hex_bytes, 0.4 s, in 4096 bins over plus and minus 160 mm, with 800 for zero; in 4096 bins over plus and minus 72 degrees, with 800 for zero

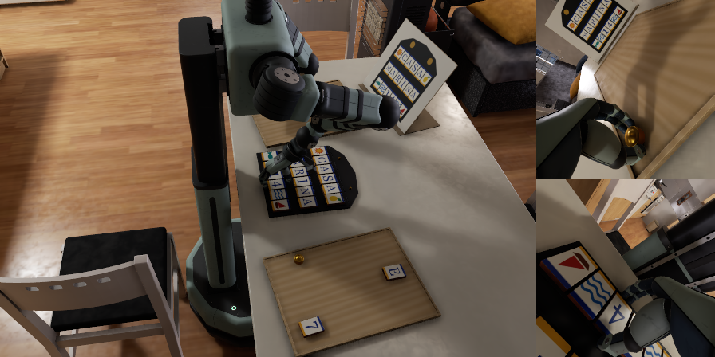R 30 1148 1060, 1 100 3, -99 2 -17, 60, tips 12 2 105, 20 75 105, 5 75 105, -8 36 48. L -40 1149 1512, -1 100 1, -96 0 -28, 27, tips 13 -19 104, 20 -59 105, 5 -58 105, -8 -34 56. Base. Camera 1170, 0 73 69, 100 0 0

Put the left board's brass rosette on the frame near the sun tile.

80080080080080080034480080B7F48008008008008008008017F583E800800800800800800E7380B7C67EE7F88137FA8008137E78008007E5800800800
